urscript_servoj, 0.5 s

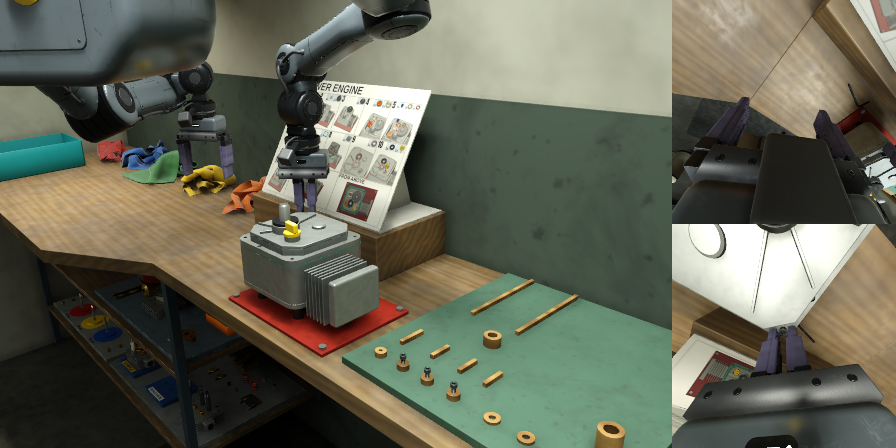R joints 76 8 -105 67 -70 -6 135, 513 -44 144, 0 0 -100, -24 97 0, 13. L joints 41 -7 25 58 -79 -111 63, 590 229 192, 0 0 -100, 0 -100 0, 94. Torso joints 658. Base. Camera -513 -499 521, 88 34 -34, 34 -94 -4
servoj([1.3316, 0.1456, -1.8265, 1.1698, -1.2158, -0.1038, 2.3608]) # right
rq_move(220) # right
servoj([0.7096, -0.1141, 0.4359, 1.0098, -1.3787, -1.9392, 1.0912]) # left
rq_move(0) # left
set_torso([0.658])
set_base([0.000, 0.000, 0.0000])

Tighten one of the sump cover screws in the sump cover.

servoj([1.3838, 0.1203, -1.9242, 1.1944, -1.1599, -0.0360, 1.8015]) # right
rq_move(236) # right
servoj([0.7097, -0.1150, 0.4367, 1.0105, -1.3787, -1.9400, 1.0909]) # left
set_base([0.000, 0.000, -0.0002])
